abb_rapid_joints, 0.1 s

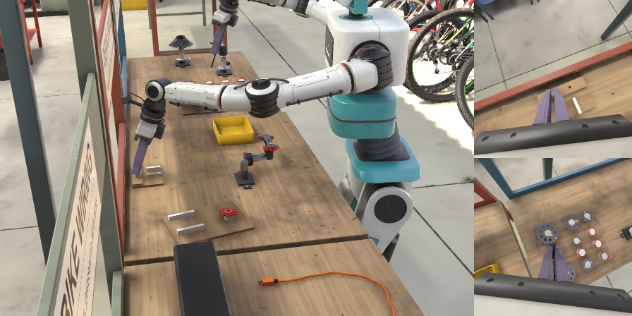R joints 101 68 -83 94 -100 93 -136, 526 -443 215, 32 -13 -94, -35 -94 2, 4. L joints 80 19 -77 43 -112 71 23, 717 221 42, 34 -1 -94, -3 -100 0, 9. Torso joints 376. Base. Camera 346 1775 799, 4 -91 -42, -100 -4 -2
T_ROB_R: MoveAbsJ [101.3,68.3,-83.3,94.4,-99.6,93.4,-135.5], vmax, fine, tool0;
T_ROB_R: g_MoveTo 4.2;
T_ROB_L: MoveAbsJ [79.7,19.0,-76.7,43.2,-111.5,71.0,22.5], vmax, fine, tool0;
T_ROB_L: g_MoveTo 8.7;
Set_torso [376.3];
Set_base [0.0,0.0,0.0];

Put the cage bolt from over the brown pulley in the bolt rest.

T_ROB_R: g_MoveTo 0.4;
T_ROB_L: MoveAbsJ [79.0,18.8,-76.8,42.8,-111.7,70.2,22.5], vmax, fine, tool0;
T_ROB_L: g_MoveTo 0.5;
